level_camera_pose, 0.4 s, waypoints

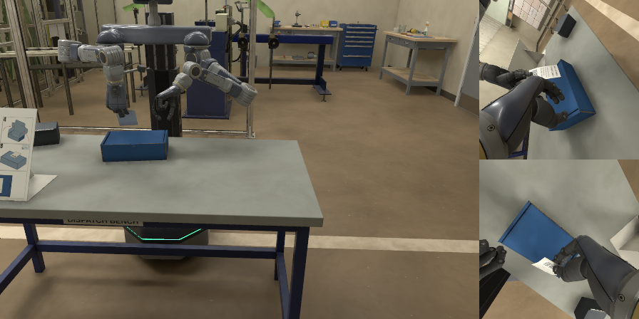R -453 417 1433, -10 70 70, 10 71 -69, 0, tips 14 40 124, 24 50 125, 7 51 125, -10 42 56, -22 42 51. L -316 466 1525, -2 94 -33, 98 9 19, 23, tips 15 -28 124, 24 -66 125, 6 -66 125, -10 -40 66, -21 -39 59. Base. Camera 601, 1 40 92, 100 -2 0
R387604608490570570510571431000t500500500i500500500m500500500r500500500l500500500 L421617631498594467598509519023t500500500i500500500m500500500r500500500l500500500 B500500500

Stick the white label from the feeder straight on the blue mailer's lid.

R396606607491571570509571430000t500517493i498492496m499494497r500499501 L421617631498594467598509519024l500500499
